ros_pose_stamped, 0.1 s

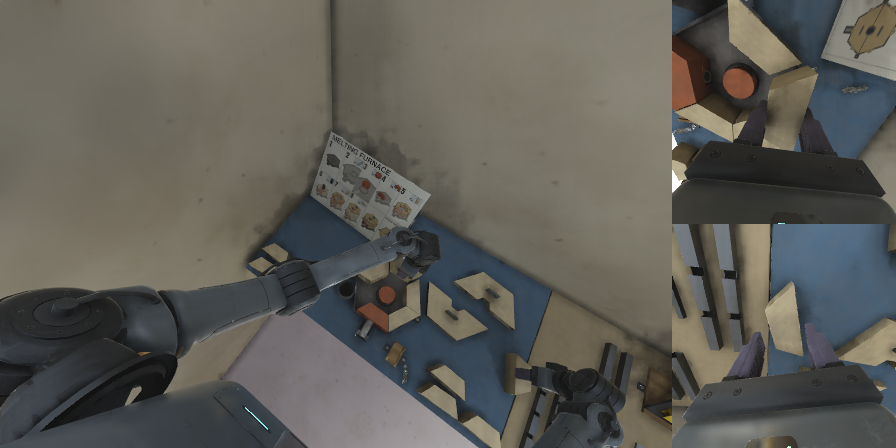R 463 -498 90, 0 0 -100, -28 96 0, 58. L 520 -27 138, 0 0 -100, 100 0 0, 45. Base. Camera 209 35 972, 34 24 -91, 58 -81 0
right_pose: {position: {x: 0.4630, y: -0.4983, z: 0.0902}, orientation: {x: -0.140, y: 0.990, z: -0.001, w: 0.000}}
right_gripper: {position: 0.0576}
left_pose: {position: {x: 0.5197, y: -0.0272, z: 0.1382}, orientation: {x: -0.708, y: -0.707, z: -0.001, w: 0.001}}
left_gripper: {position: 0.0446}
base: {forward: 0.0000, left: 0.0000, turn_left: 0.000}

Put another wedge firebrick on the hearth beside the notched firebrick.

right_pose: {position: {x: 0.4624, y: -0.4975, z: 0.0781}, orientation: {x: -0.140, y: 0.990, z: -0.001, w: 0.000}}
left_pose: {position: {x: 0.5198, y: -0.0283, z: 0.1327}, orientation: {x: -0.708, y: -0.707, z: -0.001, w: -0.003}}
left_gripper: {position: 0.0326}
